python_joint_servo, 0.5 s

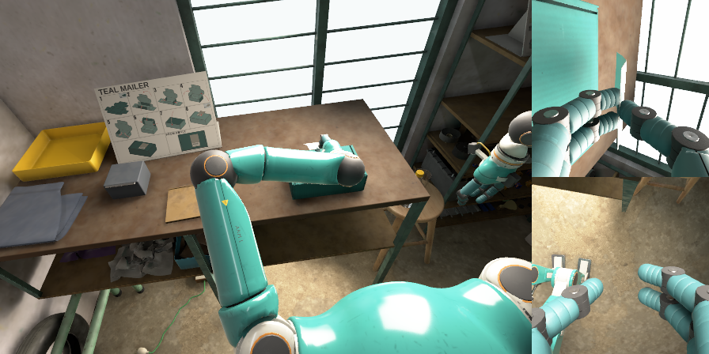R joints 120 118 -56 130 -59 100 -54, 347 -351 961, 7 1 -100, 16 -99 0, 30, tips 0 -24 145, 12 23 147, -12 23 147. L joints 150 45 -95 113 -128 83 104, 597 -27 996, 89 -5 -46, 46 -3 89, 0, tips 0 6 145, 12 -6 147, -12 -7 146. Torso joints 308. Base. Camera -22 212 1562, 69 -7 -72, -17 -98 -7
right.servo_j([2.088, 2.068, -0.979, 2.265, -1.033, 1.752, -0.935])
right.gripper.move(0.030)
right.move_thumb(0.000, -0.024, 0.145)
right.move_index(0.012, 0.023, 0.147)
right.move_middle(-0.012, 0.023, 0.147)
left.servo_j([2.610, 0.786, -1.652, 1.979, -2.231, 1.442, 1.820])
left.gripper.move(0.000)
left.move_thumb(0.000, 0.006, 0.145)
left.move_index(0.012, -0.006, 0.147)
left.move_middle(-0.012, -0.007, 0.146)
torso.move(0.308)
base.move(0.000, 0.000, 0.000)

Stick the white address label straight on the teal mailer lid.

right.servo_j([2.087, 2.071, -0.981, 2.264, -1.033, 1.749, -0.939])
right.move_index(0.012, 0.022, 0.146)
right.move_middle(-0.012, 0.023, 0.146)
left.servo_j([2.620, 0.671, -1.636, 1.880, -2.210, 1.459, 1.825])
left.move_thumb(0.000, -0.006, 0.140)
left.move_index(0.012, 0.004, 0.142)
left.move_middle(-0.012, 0.002, 0.142)
